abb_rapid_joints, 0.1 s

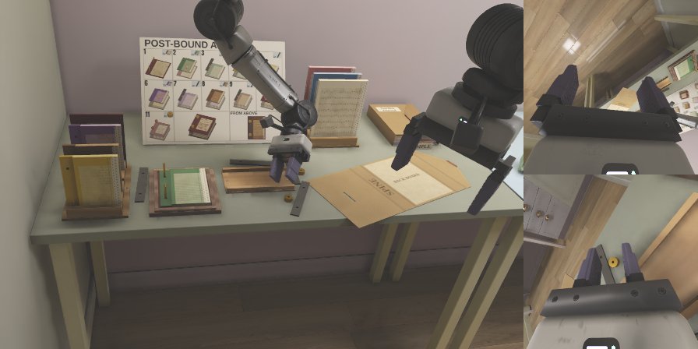R joints 2 30 -107 77 -68 -74 -21, 101 -161 62, 82 18 -55, -7 -91 -40, 35. L joints 39 39 -52 110 55 -92 -139, 473 182 389, 9 -14 -99, -24 -96 12, 94. Torso joints 759. Base. Camera 1021 177 693, -77 -33 -54, -45 89 9
T_ROB_R: MoveAbsJ [2.1,30.1,-107.3,77.1,-68.2,-74.3,-21.3], vmax, fine, tool0;
T_ROB_R: g_MoveTo 34.8;
T_ROB_L: MoveAbsJ [39.1,39.4,-52.3,110.1,55.4,-92.0,-139.2], vmax, fine, tool0;
T_ROB_L: g_MoveTo 94.0;
Set_torso [758.6];
Set_base [0.0,0.0,0.0];

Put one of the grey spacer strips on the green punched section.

T_ROB_R: MoveAbsJ [2.4,29.0,-107.7,78.5,-64.0,-72.7,-33.2], vmax, fine, tool0;
Set_base [-0.2,0.2,0.0];
